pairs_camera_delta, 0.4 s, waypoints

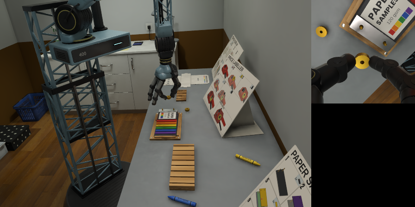R 67 -45 1397, 9 89 44, -91 26 -34, 19, tips 0 -24 176, 30 97 176, 0 19 178, -30 94 176. Camera 704, -9 -89 -44

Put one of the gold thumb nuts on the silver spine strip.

position x=-12 y=+2 z=-6 rotation rx=-0.4 ry=-3.8 rz=-1.9 grip=-14 thumb thumb_x=+0 thumb_y=+9 thumb_z=-3 index index_x=+0 index_y=+0 index_z=+0 middle middle_x=+0 middle_y=-14 middle_z=-6 ring ring_x=+0 ring_y=+0 ring_z=+0
